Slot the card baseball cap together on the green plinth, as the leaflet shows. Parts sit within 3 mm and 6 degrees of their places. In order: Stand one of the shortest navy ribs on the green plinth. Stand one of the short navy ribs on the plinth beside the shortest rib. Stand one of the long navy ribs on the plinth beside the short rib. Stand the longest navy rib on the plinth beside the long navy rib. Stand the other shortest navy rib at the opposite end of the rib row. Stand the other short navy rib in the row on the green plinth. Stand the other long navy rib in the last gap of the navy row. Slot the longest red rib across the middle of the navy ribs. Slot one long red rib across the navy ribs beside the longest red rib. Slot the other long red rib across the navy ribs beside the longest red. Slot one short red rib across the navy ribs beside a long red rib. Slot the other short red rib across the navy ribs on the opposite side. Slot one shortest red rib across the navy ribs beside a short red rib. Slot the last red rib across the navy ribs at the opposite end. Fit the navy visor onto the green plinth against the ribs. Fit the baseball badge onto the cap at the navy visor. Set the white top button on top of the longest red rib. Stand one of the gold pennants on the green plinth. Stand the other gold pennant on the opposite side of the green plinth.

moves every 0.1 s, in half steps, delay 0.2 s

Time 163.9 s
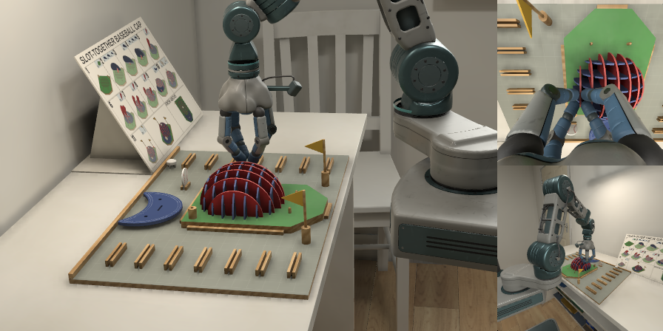C522 R491641625500600499416500446013t500484657i516500657m500516657r484500657e554540627

Ri501500500
hold
hold
R500498500t500498500i502500500m500502500r499500500
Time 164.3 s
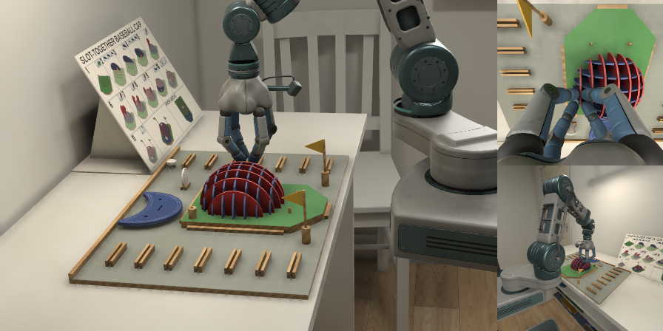C522 R491641625500600499416500446014t500483657i517500657m500517657r483500657e554540627

R498488500t500486500i514500500m500514500r487500500
R496476498t500477500i526500500m500526500r475500500
R483466493500500498500t500473500i533500500m500534500r467500500
R467464487500502496500t500474500i529500500m500529500r472500500
R442476479499502494500t500482500i518500500m500518500
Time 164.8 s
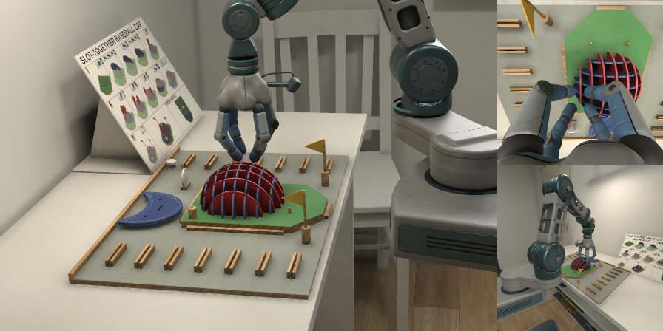C522 R490638625500600499416500446048t500466657i533500658m500533657r467500658e554540627

R423492472499500492500i508500500m500508500e421526489
R407510468499500492500
R401524466499502494500
R397536465500502496500
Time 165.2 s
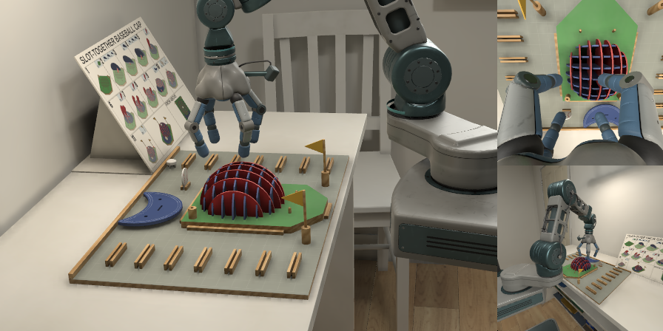C522 R477633620505600499416504446092t500444657i555500658m500556658r445500658e538545624

R401542464500502496500
R411546469498502496500
R421550472498500498500
R442552481500500500500
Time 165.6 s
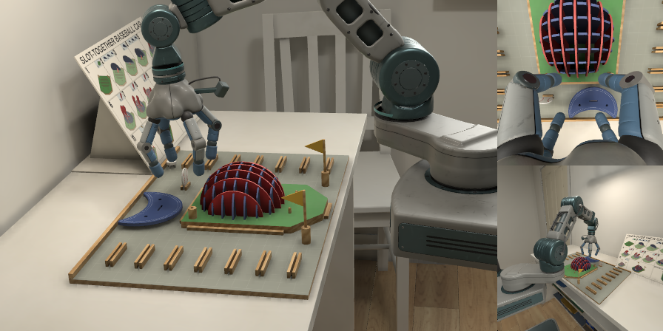C522 R456641612510599498415508448093t500444657i556500658m500556658r444500657e515556618

R465550487500500500500
R483538493
R494526499
R498512500
